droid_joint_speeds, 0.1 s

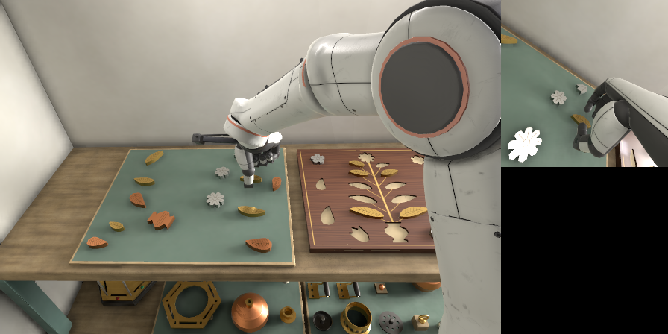R joints -40 24 105 -54 31 63, 589 378 27, 0 0 -100, 99 12 0, 16, tips 24 40 155, 24 94 157, 9 61 105, -14 57 94, -30 55 85. Torso joints 377. Base. Camera -35 213 605, 74 19 -65, 22 -97 -4

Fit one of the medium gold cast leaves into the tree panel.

[0.00, 0.09, 0.01, -0.13, -0.08, 0.19, 0.92, 0.000, 0.057, 0.000, -0.007, -0.046, 0.000, 0.000, 0.000, 0.000, 0.000, 0.000, 0.000, 0.000, 0.000, 0.000, -0.001, 0.000, 0.000, 0.00]
